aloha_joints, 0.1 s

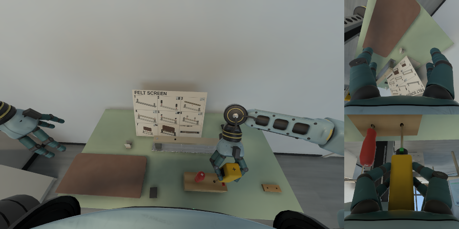R joints 81 58 -97 124 -64 97 -23, 232 -186 220, -66 1 -75, -2 -100 0, 35, tips 18 -26 130, 19 26 130, -19 27 130, -19 -25 131. L joints 116 115 -98 127 -82 101 50, 302 429 312, 10 -14 -98, 82 58 0, 112, tips 19 66 131, 19 -66 131, -19 -66 131, -19 66 131. Torso joints 765. Base. Camera 128 5 679, 63 3 -78, 5 -100 0
[2.029, 2.009, -1.713, 2.216, -1.439, 1.767, 0.871, 1.00, 0.019, 0.066, 0.131, 0.019, -0.066, 0.131, -0.019, -0.066, 0.131, -0.019, 0.066, 0.131, 1.407, 1.017, -1.693, 2.169, -1.125, 1.685, -0.400, 0.32, 0.018, -0.026, 0.130, 0.019, 0.026, 0.130, -0.019, 0.027, 0.130, -0.019, -0.025, 0.131, 0.765, 0.000, 0.000, 0.000]

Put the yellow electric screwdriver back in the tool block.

[2.029, 2.010, -1.713, 2.216, -1.439, 1.767, 0.871, 1.00, 0.019, 0.066, 0.131, 0.019, -0.066, 0.131, -0.019, -0.066, 0.131, -0.019, 0.066, 0.131, 1.369, 1.004, -1.716, 2.149, -1.173, 1.654, -0.420, 0.18, 0.018, -0.002, 0.122, 0.019, -0.010, 0.114, -0.019, -0.009, 0.115, -0.019, 0.010, 0.115, 0.765, 0.000, 0.000, 0.000]
